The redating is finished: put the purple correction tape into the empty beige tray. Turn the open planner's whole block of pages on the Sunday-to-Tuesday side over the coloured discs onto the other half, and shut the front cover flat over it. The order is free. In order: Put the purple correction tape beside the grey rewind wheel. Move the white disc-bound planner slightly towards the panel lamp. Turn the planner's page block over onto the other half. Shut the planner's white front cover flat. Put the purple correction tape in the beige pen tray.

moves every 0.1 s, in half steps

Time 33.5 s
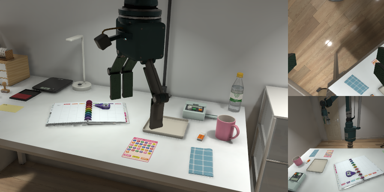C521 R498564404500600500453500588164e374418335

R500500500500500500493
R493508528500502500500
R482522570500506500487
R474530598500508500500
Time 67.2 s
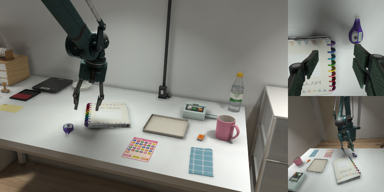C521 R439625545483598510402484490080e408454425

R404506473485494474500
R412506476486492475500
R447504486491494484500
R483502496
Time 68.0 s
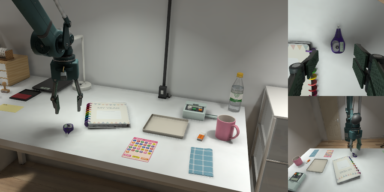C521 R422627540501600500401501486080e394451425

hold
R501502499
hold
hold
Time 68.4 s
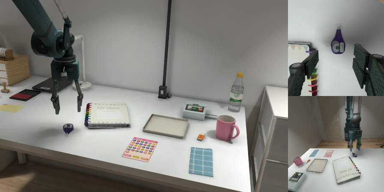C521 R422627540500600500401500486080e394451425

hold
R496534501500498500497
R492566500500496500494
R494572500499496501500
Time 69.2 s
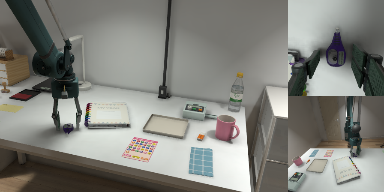C521 R420648540500600500401500483074e396461436

hold
hold
R500500500500500500468
hold
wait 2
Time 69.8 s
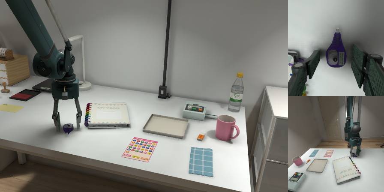C521 R420648540500600500401500483074e397462437

hold
hold
hold
hold
R500500500500500500496
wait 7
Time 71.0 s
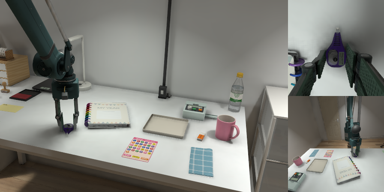C521 R420648540500600500401500483045e397462437

R513474502
R527450506
R535446503
R541454507
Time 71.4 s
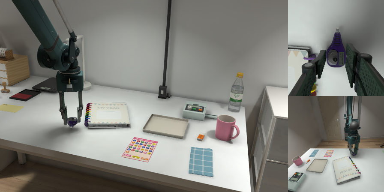C521 R426638540499600499401499483045e398458433

R552458507
R563468511
R576482510
R589492512
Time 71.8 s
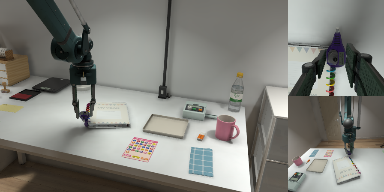C521 R442632542499600499401499483045e403457430

R598498514
R604500515
R605502513
R604502515502500496500
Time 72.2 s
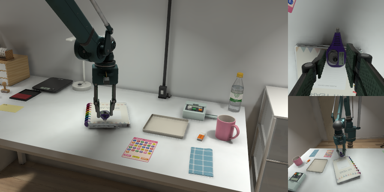C521 R465632545498600499401498483045e414462431

R603502513
R604502515
R604502515
R604502515
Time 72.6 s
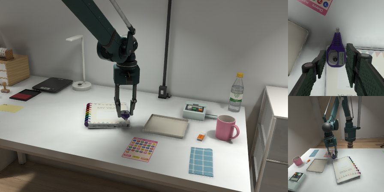C521 R488632548499600499401498483045e425469433

R604502515
R604502515
R604504515
R604504515
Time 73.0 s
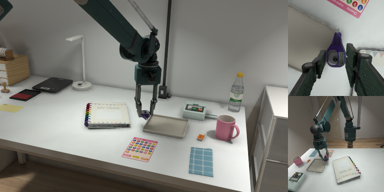C521 R511633551498600499401498483045e436478435

R596508514
R586516512
R569528511
R553538509
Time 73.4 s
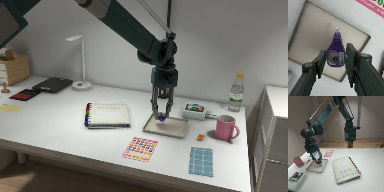C521 R528637553499600499401499483045e446489438

R535542506
R520542504
R511536501
R506528500500500500529
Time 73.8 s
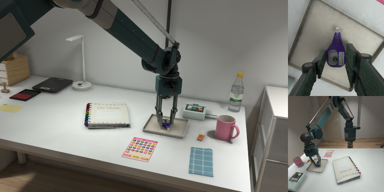C521 R533646553500600500401500483045e450496440

R503514500500500500500
hold
hold
hold
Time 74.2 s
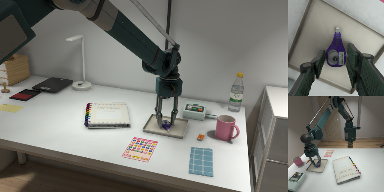C521 R533647553500600500401500483060e450497440

hold
hold
hold
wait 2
R500486500
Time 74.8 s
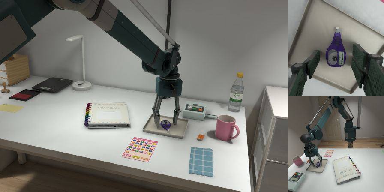C521 R533646553500600500401500483075e450497440

R500468500
R497450497
R495438494
R490420485
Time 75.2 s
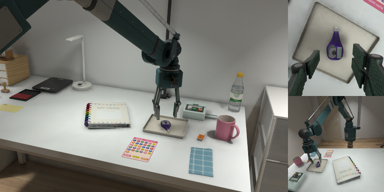C521 R532634552500600500401500483075e448491438

R482410476
R472408463
R467418454
R462430448
